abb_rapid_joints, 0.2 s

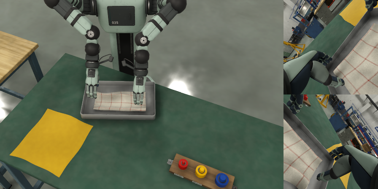R joints 133 17 46 110 51 11 1, 543 -114 101, 5 -1 -100, 100 -7 5, 65, tips 13 0 105, 17 78 106, 4 77 105, -11 76 102. L joints 129 13 45 96 43 -2 -14, 569 86 91, -7 0 -100, -99 10 7, 65, tips 13 0 105, 17 -77 105, 3 -79 105, -11 -78 103. Torso joints 652. Base. Camera 1441 99 1159, -64 1 -77, 1 100 0
T_ROB_R: MoveAbsJ [133.0,17.2,46.1,109.8,50.8,10.9,1.0], vmax, fine, tool0;
T_ROB_R: g_MoveTo 65.0;
T_ROB_R: Set_thumb [12.8,0.0,105.0];
T_ROB_R: Set_index [17.4,77.9,105.6];
T_ROB_R: Set_middle [3.7,77.3,105.5];
T_ROB_R: Set_ring [-10.6,76.1,101.9];
T_ROB_L: MoveAbsJ [128.6,13.4,44.9,95.8,42.9,-2.2,-13.8], vmax, fine, tool0;
T_ROB_L: g_MoveTo 65.4;
T_ROB_L: Set_thumb [12.6,-0.4,104.5];
T_ROB_L: Set_index [17.4,-77.4,105.5];
T_ROB_L: Set_middle [3.4,-79.4,104.9];
T_ROB_L: Set_ring [-10.6,-78.4,102.6];
Set_torso [652.5];
Set_base [0.0,0.0,0.0];

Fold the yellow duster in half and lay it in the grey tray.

T_ROB_R: MoveAbsJ [130.7,17.4,43.2,101.9,49.0,10.7,-2.6], vmax, fine, tool0;
T_ROB_R: g_MoveTo 60.8;
T_ROB_R: Set_thumb [12.8,2.1,105.0];
T_ROB_R: Set_index [17.5,75.1,105.7];
T_ROB_R: Set_middle [3.7,75.1,105.5];
T_ROB_R: Set_ring [-10.6,74.8,101.9];
T_ROB_L: MoveAbsJ [125.3,11.3,43.3,86.6,37.3,-1.0,-20.1], vmax, fine, tool0;
T_ROB_L: g_MoveTo 59.2;
T_ROB_L: Set_thumb [12.6,-4.5,104.6];
T_ROB_L: Set_index [17.4,-74.9,105.5];
T_ROB_L: Set_middle [3.4,-75.7,105.8];
T_ROB_L: Set_ring [-10.6,-75.4,102.5];
Set_base [0.1,0.2,0.0];
